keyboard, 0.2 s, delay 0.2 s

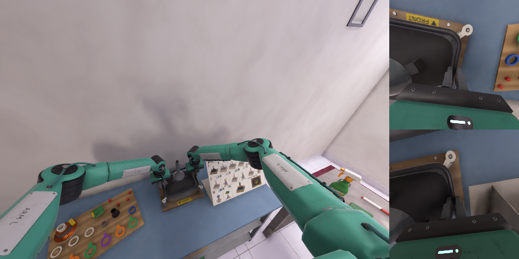R 1 764 556, 0 100 0, 93 0 37, 10. L -202 762 477, 0 100 0, -93 0 -36, 10. Base. Head -12 34. Camera 862, 0 57 82, 100 0 0

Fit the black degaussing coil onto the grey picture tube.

R> f4 s1 x10 L> f4 x10
